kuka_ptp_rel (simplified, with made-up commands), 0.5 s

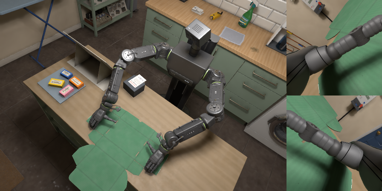R joints 100 30 -120 61 76 -40 43, 730 -258 845, 10 -11 -99, 99 1 10, 77, tips 102 1 26, 17 91 103, 3 90 105, -11 90 102, -25 88 85. L joints 99 23 -121 61 73 -32 44, 739 157 840, 20 7 -98, -96 22 -18, 78, tips 102 -1 26, 18 -90 104, 4 -93 105, -11 -90 102, -24 -87 86. Torso joints 595. Base. Camera 1081 177 1918, -54 -25 -81, -56 82 12

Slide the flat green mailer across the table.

R: PTP_REL {A1 4.89, A2 2.75, A3 -0.22, A4 17.81, A5 -3.19, A6 -6.22, A7 3.59}
R: GRIP(75.6)
L: PTP_REL {A1 5.33, A2 11.64, A3 -1.21, A4 12.91, A5 3.40, A6 -6.12, A7 -7.46}
L: GRIP(75.0)
L: SET_index({index_x 0.8, index_y -1.0, index_z -0.4})
L: SET_middle({middle_x -0.8, middle_y 1.9, middle_z 0.0})
